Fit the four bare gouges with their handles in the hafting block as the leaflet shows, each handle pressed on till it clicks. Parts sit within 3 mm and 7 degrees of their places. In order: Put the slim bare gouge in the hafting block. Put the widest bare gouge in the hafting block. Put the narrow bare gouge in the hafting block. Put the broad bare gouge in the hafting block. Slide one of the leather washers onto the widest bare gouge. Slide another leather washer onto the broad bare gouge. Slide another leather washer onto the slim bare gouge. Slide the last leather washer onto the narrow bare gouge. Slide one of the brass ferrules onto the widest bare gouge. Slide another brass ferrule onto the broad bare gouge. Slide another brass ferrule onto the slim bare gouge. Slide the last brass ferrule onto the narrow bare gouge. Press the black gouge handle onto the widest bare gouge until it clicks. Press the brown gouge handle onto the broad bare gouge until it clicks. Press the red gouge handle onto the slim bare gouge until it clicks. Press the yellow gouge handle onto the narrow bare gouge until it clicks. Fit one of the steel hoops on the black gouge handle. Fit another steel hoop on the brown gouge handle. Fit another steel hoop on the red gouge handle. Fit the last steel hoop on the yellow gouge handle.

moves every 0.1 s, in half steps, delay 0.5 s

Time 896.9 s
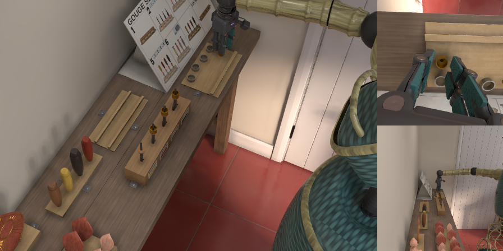C555 R542861597500600500435500424030e651790547

hold
R498498499500500500470
hold
hold
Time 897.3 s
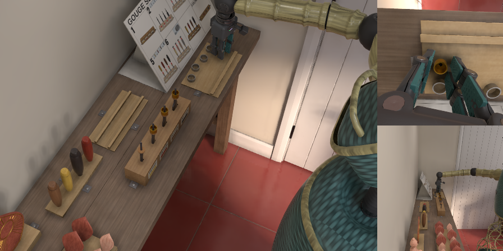C555 R542866597500600500435500424030e650791546

hold
R501494498
R497478495
R493460488
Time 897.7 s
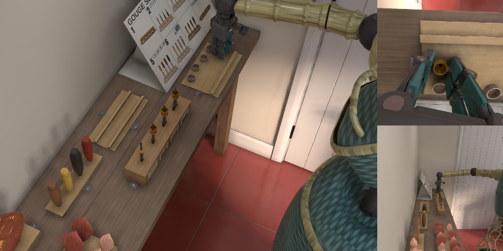C555 R542866597500600500435500424024e650792546

R483448464
R470446440e498488501
R460448423e487490503
R456454416e485488502
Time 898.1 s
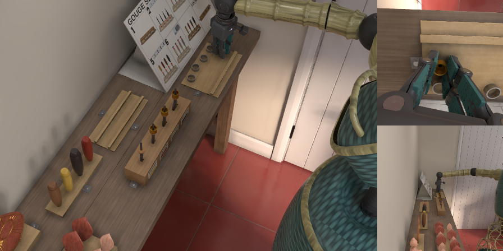C555 R542865597500600500435500424019e650791546

R455456413e479490503
R455458413
R455458413
R455458413
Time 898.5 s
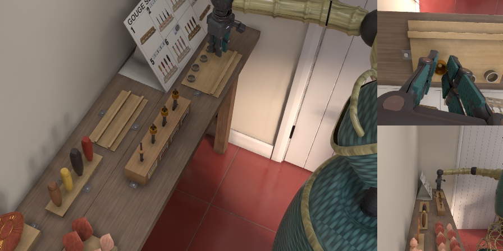C555 R537854588500600501435500424018e650788547

R455458413e462490502
R455456413e460490502
R455458413e456490501
R457458412e454486500
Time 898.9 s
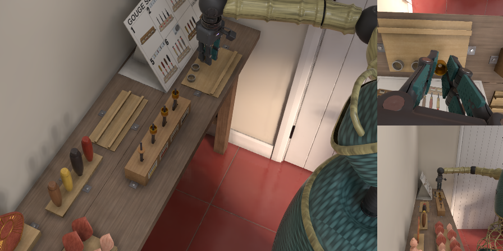C555 R527845569500600501435501424018e646785547

R455458412e451484499
R455458413e443488497
R455460413
R455466412
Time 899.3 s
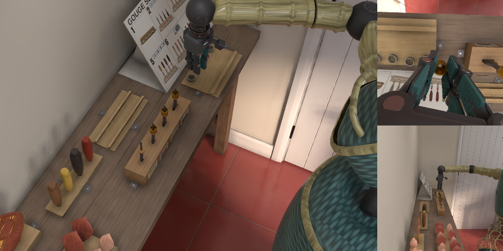C555 R518837552500600501435500424018e638782548

R454472409
R452480409e428492489
R452490407
R452496407
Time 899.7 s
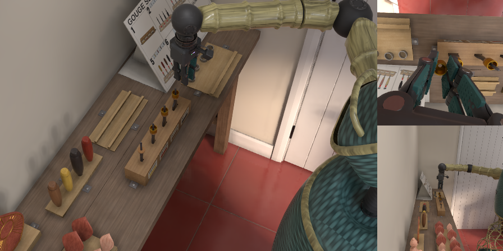C555 R507826531500600501435500424018e627779548

R450500406
R451508404
R452510407
R455508412
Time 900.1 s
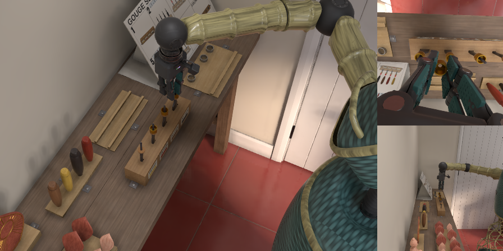C555 R496821511500600501435501424018e613776546

R464510426
R471512445
R484518467
R493522486
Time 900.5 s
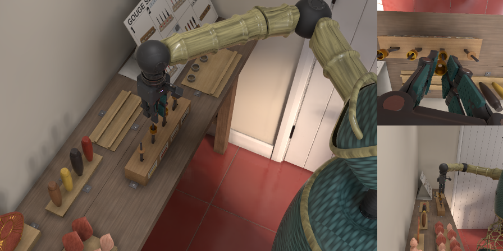C555 R485822490500600501435501424018e596774542

R497516495
hold
hold
hold
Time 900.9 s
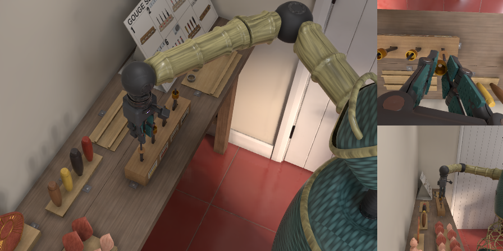C555 R477824476500600501435500424018e582774536

hold
hold
hold
R501502498
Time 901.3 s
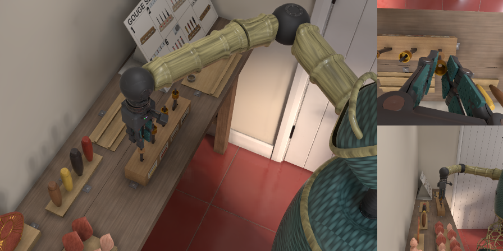C555 R477827475500600500435500424018e580775536

hold
R500500500
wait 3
R502502501
R502506501
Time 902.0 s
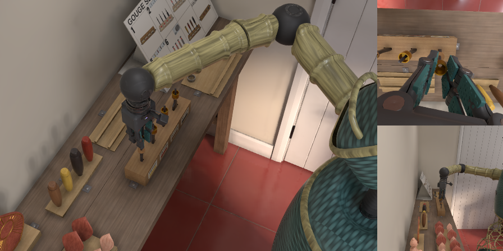C555 R477828475500600500435500424018e580776536

R501510498
R501510498
R501510498
R500510500
R500510500
R500510500
R500510500
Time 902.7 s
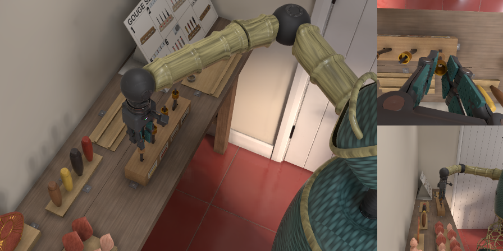C555 R477829475500600500435500424018e581776536

R500510500
R501510498
R501510498
R500510500
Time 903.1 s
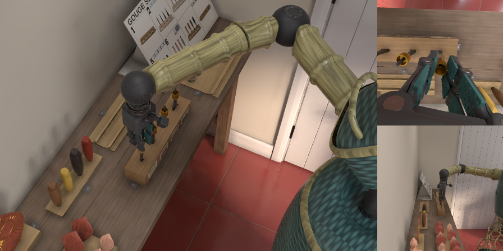C555 R477831475500600500435500424018e581777536

R500510500
R500510500
R498510499
R499510498
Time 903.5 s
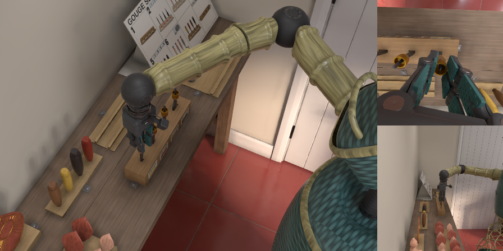C555 R477833475500600500435500424018e581778536

R501510498
R500510500
R500510500
R501512498
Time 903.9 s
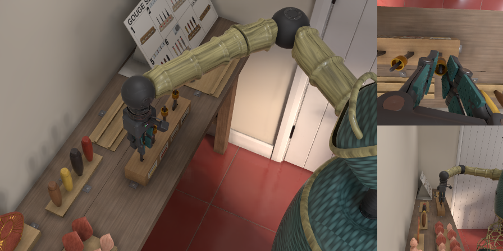C555 R477836475500600500435500424018e581779536

R501508498
R500500500
hold
R500500500
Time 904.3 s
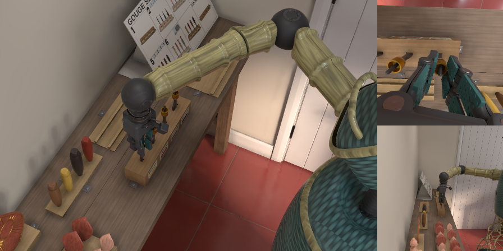C555 R477838475500600500435500424018e581780536

hold
hold
hold
R500500500500500500525
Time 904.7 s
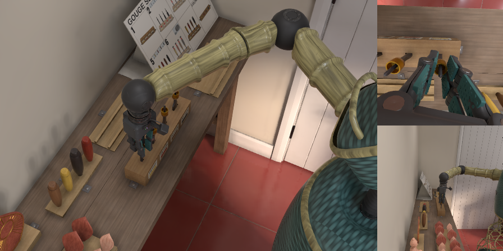C555 R477839475500600500435500424018e581780536

hold
hold
hold
hold
hold
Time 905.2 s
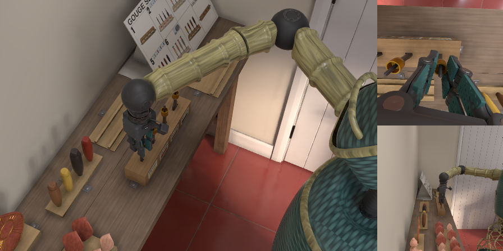C555 R477839475500600500435500424018e581780536

R501490498
R501474498
R494452498
R486432498
R464432497500496500500e469466484
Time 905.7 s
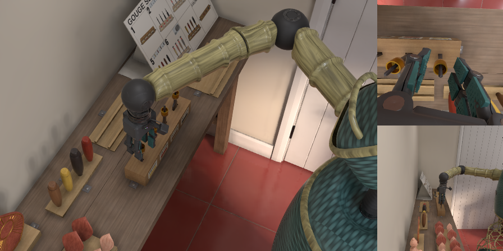C555 R477839475500600500435500424044e581780536

R433454495500490500500e446484471
R413478493501486498500
R403490493500484500500
R403500491502486501500
